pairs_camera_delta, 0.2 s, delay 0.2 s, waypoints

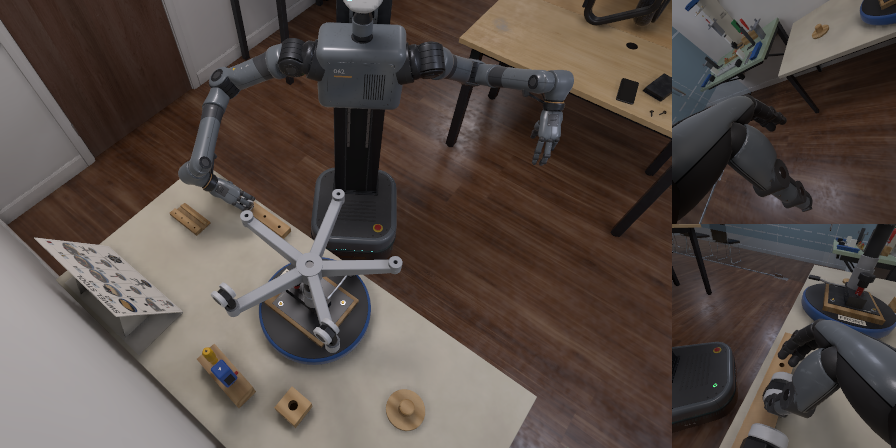R -342 -104 1725, 31 16 94, 78 53 -35, 53, tips 17 12 124, 27 81 125, 6 81 125, -16 81 121. L 677 -256 1568, 2 53 85, 7 -85 52, 96, tips 17 11 122, 29 -103 124, 6 -105 125, -13 -41 67. Base. Camera 1516, -1 -54 -84

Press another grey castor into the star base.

R: position x=+0 y=+2 z=+2 rotation rx=-0.1 ry=+0.1 rz=+0.2 grip=+1 thumb thumb_x=+0 thumb_y=+0 thumb_z=+0 index index_x=+0 index_y=+0 index_z=+0 middle middle_x=+0 middle_y=+0 middle_z=+0 ring ring_x=+0 ring_y=+0 ring_z=+0 | L: position x=+0 y=+0 z=+0 thumb thumb_x=+0 thumb_y=+1 thumb_z=+0 index index_x=+0 index_y=-2 index_z=+0 middle middle_x=+0 middle_y=+0 middle_z=+0 ring ring_x=+0 ring_y=+0 ring_z=+0 | base forward=+0 left=+0 turn_left=+0.0
